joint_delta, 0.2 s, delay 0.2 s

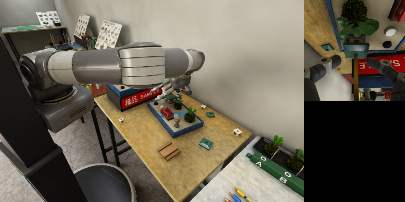R joints 88 78 75 97 -71 69 -170, 565 -263 101, 26 42 -87, -83 55 2, 53, tips 0 -40 166, 30 124 158, 0 36 165, -30 123 158. Torso joints 782. Base. Camera -175 -585 581, 70 44 -56, 54 -84 0

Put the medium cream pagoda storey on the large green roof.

R538439493483485467675491t500508492i500501500m500498495r500501499 B500500500
